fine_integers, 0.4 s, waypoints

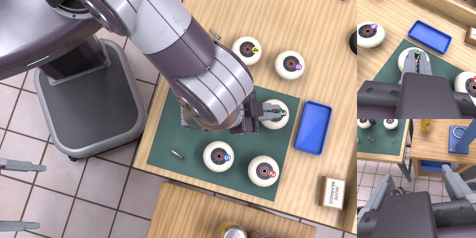R 370 -32 240, 34 66 -67, 92 -37 10, 94. L 365 497 80, 20 82 -54, 97 -25 -2, 9. Camera 418 233 968, -13 5 -99, 34 94 1
36970,-3218,24039,-20933,-14855,-10199,9400,36526,49716,7963,-18505,-14140,-9946,872

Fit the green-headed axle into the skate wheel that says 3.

36958,-3229,24040,-20924,-14854,-10216,9400,36506,49704,7457,-18513,-14142,-9947,653
